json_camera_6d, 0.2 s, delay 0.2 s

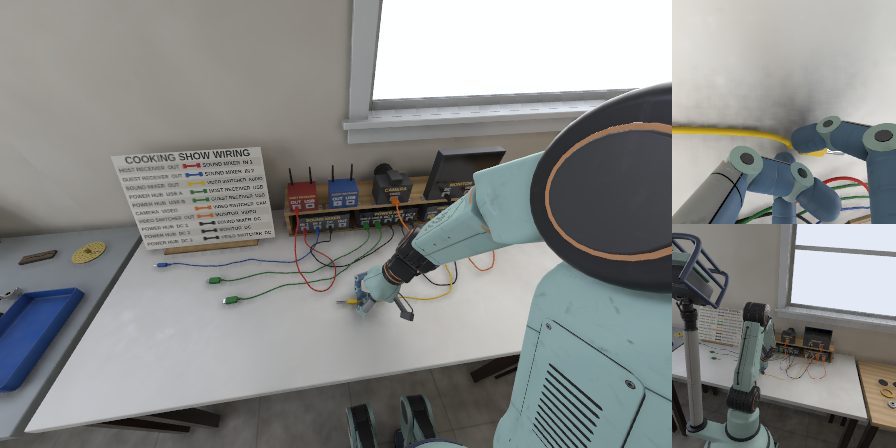R 73 216 621, -40 65 65, -92 -26 -30, 22, tips 0 28 99, 12 8 133, -13 8 133. Base. Head -8 45. Camera 596, 0 -71 -71
{"arm": {"position": [0.073, 0.216, 0.621], "rotation": [0.032, 0.713, -0.700, -0.918, -0.256, -0.303], "gripper": 0.022, "thumb": [0.000, 0.028, 0.099], "index": [0.012, 0.008, 0.133], "middle": [-0.013, 0.008, 0.133]}, "base": [0.000, 0.000, 0.000], "head": [-0.139, 0.786]}

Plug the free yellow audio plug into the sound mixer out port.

{"arm": {"position": [0.072, 0.221, 0.626], "rotation": [0.032, 0.713, -0.700, -0.918, -0.256, -0.303], "gripper": 0.022, "thumb": [0.000, 0.028, 0.100], "index": [0.013, 0.008, 0.133], "middle": [-0.013, 0.008, 0.133]}, "base": [0.000, 0.000, 0.000], "head": [-0.139, 0.788]}
